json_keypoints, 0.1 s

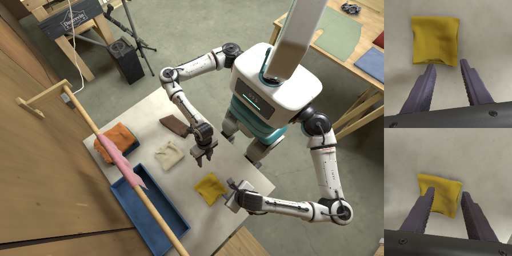R 425 23 175, 12 17 -98, -99 1 -12, 47. L 430 205 163, -1 -32 -95, -98 -18 7, 43. Base. Camera 611 214 1152, -24 -35 -91, -78 62 -4
{"right": {"points": [411.4, 2.0, 292.3, 458.5, 22.4, 178.8, 391.9, 23.2, 171.1]}, "left": {"points": [431.2, 242.5, 276.6, 399.2, 198.8, 165.0, 461.0, 210.2, 160.6]}, "base": [0.0, 0.0, 0.000]}

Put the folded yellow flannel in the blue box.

{"right": {"points": [407.7, 27.3, 292.6, 455.0, 48.0, 179.2, 388.4, 48.9, 171.4]}, "left": {"points": [420.3, 224.1, 284.3, 391.1, 190.6, 167.9, 457.8, 197.1, 168.6]}}
